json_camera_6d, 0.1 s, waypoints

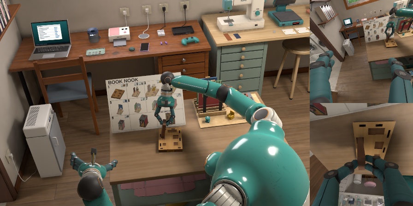R 50 100 1833, -6 95 31, 100 5 3, 12, tips 0 -14 145, 12 14 146, -12 14 146. L -216 203 1237, -13 -18 98, 98 13 15, 126, tips 0 75 145, 12 -74 147, -12 -74 147. Base. Camera 2152, -7 -80 -59
{"right": {"position": [0.050, 0.100, 1.833], "rotation": [-0.016, -0.309, 0.951, 0.998, 0.052, 0.034], "gripper": 0.012, "thumb": [0.000, -0.014, 0.145], "index": [0.012, 0.014, 0.146], "middle": [-0.012, 0.014, 0.146]}, "left": {"position": [-0.216, 0.203, 1.237], "rotation": [0.156, -0.975, -0.158, 0.980, 0.132, 0.151], "gripper": 0.126, "thumb": [0.000, 0.075, 0.145], "index": [0.012, -0.074, 0.147], "middle": [-0.012, -0.074, 0.147]}, "base": [0.000, 0.000, 0.000]}

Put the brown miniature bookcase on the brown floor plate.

{"right": {"position": [0.052, 0.104, 1.834], "rotation": [-0.016, -0.306, 0.952, 0.998, 0.055, 0.035], "gripper": 0.000, "thumb": [0.000, 0.000, 0.138], "index": [0.012, 0.004, 0.142], "middle": [-0.012, 0.004, 0.142]}, "left": {"position": [-0.215, 0.203, 1.238], "rotation": [0.156, -0.975, -0.158, 0.980, 0.132, 0.151], "gripper": 0.126, "thumb": [0.000, 0.075, 0.145], "index": [0.012, -0.074, 0.147], "middle": [-0.012, -0.074, 0.147]}, "base": [0.000, 0.000, 0.001]}
